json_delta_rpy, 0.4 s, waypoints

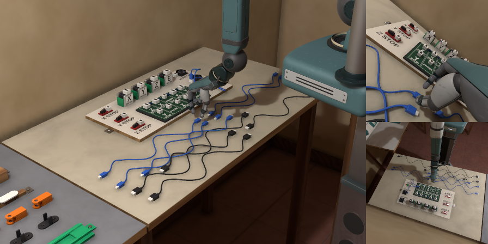R 504 142 37, -1 10 -100, 99 14 1, 10, tips 15 29 124, 15 64 125, 6 44 74. Base. Camera -654 1175 867, 67 -56 -49, -65 -76 -1

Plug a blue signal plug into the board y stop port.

{"arm": {"position": {"x": 0.7, "y": 4.0, "z": -22.2}, "rotation": {"roll": 0.1, "pitch": -0.1, "yaw": 0.5}, "thumb": {"thumb_x": -0.2, "thumb_y": -0.9, "thumb_z": 0.3}, "index": {"index_x": -0.4, "index_y": -0.2, "index_z": 0.0}, "middle": {"middle_x": -0.1, "middle_y": 0.2, "middle_z": -0.6}}, "base": {"forward": 0.0, "left": 0.0, "turn_left": 0.1}}
